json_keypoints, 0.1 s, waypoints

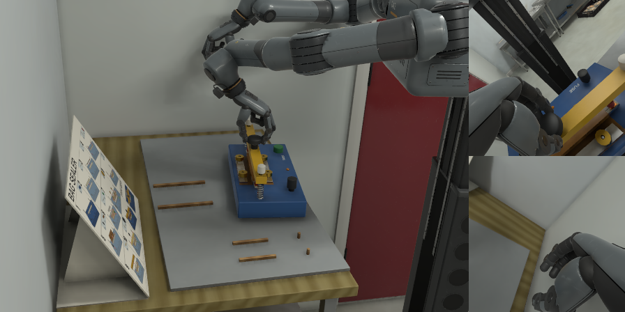R 560 -402 282, 0 0 -100, 100 -1 0, 34, tips 16 22 124, 26 72 125, 6 72 125, -13 40 67. L 465 -75 166, 1 0 -100, 100 -8 1, 32, tips 19 -23 123, 26 -72 125, 6 -71 124, -13 -40 59. Base. Camera 591 1430 840, -4 -90 -44, -100 3 3
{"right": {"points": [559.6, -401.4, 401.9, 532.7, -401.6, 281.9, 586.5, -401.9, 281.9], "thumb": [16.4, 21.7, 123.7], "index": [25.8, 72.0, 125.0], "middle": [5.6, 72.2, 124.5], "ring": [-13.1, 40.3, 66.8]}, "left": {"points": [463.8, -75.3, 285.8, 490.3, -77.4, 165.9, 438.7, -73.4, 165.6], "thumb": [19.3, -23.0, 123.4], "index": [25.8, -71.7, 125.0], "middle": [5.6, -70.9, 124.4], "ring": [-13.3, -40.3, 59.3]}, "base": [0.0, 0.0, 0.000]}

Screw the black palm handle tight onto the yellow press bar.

{"right": {"points": [559.7, -400.5, 402.0, 532.5, -401.1, 282.1, 586.7, -401.0, 282.0], "thumb": [16.4, 21.9, 123.7], "index": [25.4, 72.8, 125.0], "middle": [5.6, 72.7, 124.5], "ring": [-13.1, 40.3, 66.9]}, "left": {"points": [464.5, -74.5, 285.6, 483.3, -77.4, 165.7, 446.9, -72.0, 165.5], "thumb": [17.9, -50.3, 114.4], "index": [24.8, -55.1, 120.9], "middle": [5.6, -56.8, 119.5], "ring": [-13.2, -41.1, 57.7]}, "base": [0.1, 0.0, 0.000]}
